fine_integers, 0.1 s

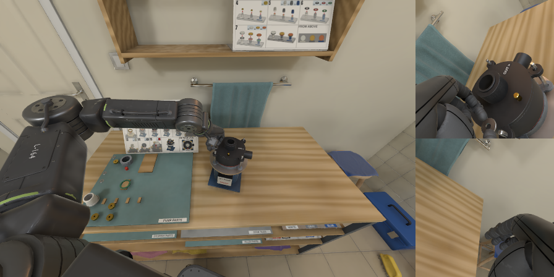R 419 -385 383, 0 0 -100, 100 0 0, 81, tips 13 -10 103, 18 89 104, 3 90 105, -11 90 102, -24 88 86. L 488 110 242, 0 0 -100, -91 42 0, 6, tips 15 -25 91, 15 -51 92, 6 -37 54, -8 -35 48, -18 -34 44. Base. Head 18 42. Camera 132 25 613, 71 23 -67, 31 -95 0
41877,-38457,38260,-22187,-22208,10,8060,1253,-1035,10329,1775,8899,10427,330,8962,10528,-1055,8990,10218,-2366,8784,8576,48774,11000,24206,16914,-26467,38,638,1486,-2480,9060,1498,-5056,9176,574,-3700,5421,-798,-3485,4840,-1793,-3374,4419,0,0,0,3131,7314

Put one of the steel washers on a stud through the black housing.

41878,-38478,38250,-22196,-22217,4,8060,1252,-1034,10330,1776,8898,10428,330,8961,10529,-1056,8989,10218,-2366,8784,8577,48702,10989,23541,16857,-26508,21,0,1554,-2934,8881,1619,-4630,8962,572,-3701,5413,-806,-3449,4892,-1759,-3327,4447,1,-2,-3,3128,7315
